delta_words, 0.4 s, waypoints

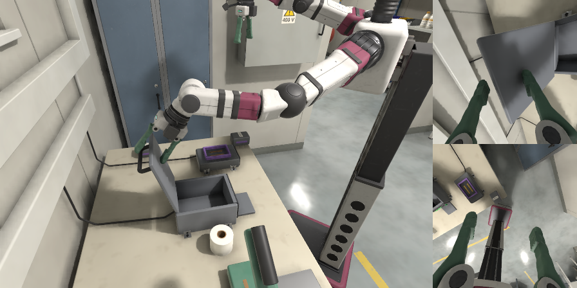R 116 209 1103, 0 100 0, 54 0 84, 100. L -183 410 552, -59 80 -13, 78 60 17, 63. Camera 700, 0 57 82, 100 0 0

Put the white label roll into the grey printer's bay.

R right 0 L right 22 up 25 near 18 tipaway 3 ccw 8 tipleft 3
